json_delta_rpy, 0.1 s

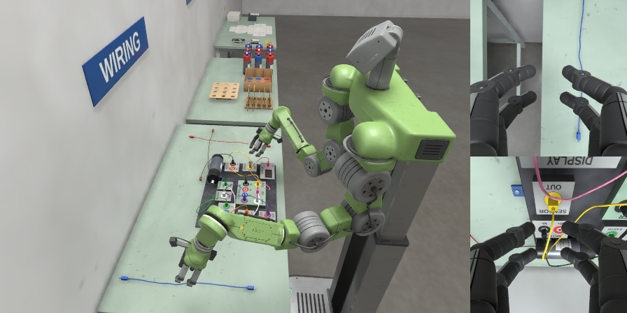R 382 -475 936, 48 -2 -88, -1 100 -3, 30, tips 18 -23 146, 18 23 146, -18 23 147, -18 -23 147. L 567 339 1042, 41 0 -91, 0 -100 0, 30, tips 18 23 147, 18 -23 147, -18 -23 147, -18 23 146. Base. Camera 368 931 1925, 7 -80 -59, -100 -8 0

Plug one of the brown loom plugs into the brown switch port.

{"right": {"position": {"x": 0.1, "y": -0.6, "z": -0.3}, "grip": 0.23}, "left": {"position": {"x": 0.2, "y": -0.7, "z": 0.1}}, "base": {"forward": 7.0, "left": -15.5, "turn_left": 0.0}}
